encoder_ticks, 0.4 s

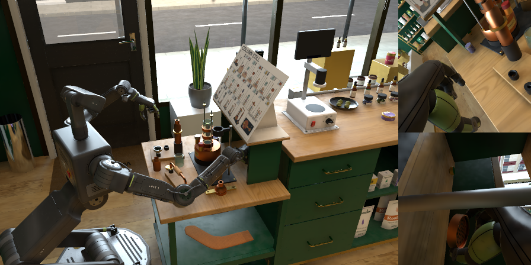R joints 61 34 -35 62 59 -44 -58, 746 -320 67, 66 -27 -70, 57 79 23, 35, tips 15 12 125, 15 79 125, 6 45 63, -10 43 56, -22 42 51. L joints 67 59 -36 116 81 -80 15, 469 215 173, 14 -10 -99, -80 57 -17, 41, tips 15 -9 124, 15 -85 125, 7 -44 74, -10 -40 66, -22 -40 59. Torso joints 191. Base. Camera -306 -1351 1074, 50 71 -50, 81 -58 -1
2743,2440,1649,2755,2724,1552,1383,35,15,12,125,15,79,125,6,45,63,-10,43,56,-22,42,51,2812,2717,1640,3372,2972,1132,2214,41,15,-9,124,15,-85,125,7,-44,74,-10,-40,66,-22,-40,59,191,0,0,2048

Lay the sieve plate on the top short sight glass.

2700,2482,1667,2842,2706,1571,1510,20,16,34,121,17,59,121,6,45,63,-10,43,56,-21,41,51,2811,2717,1640,3372,2972,1133,2214,41,15,-8,124,15,-86,125,7,-44,74,-10,-40,65,-22,-40,59,191,0,0,2048
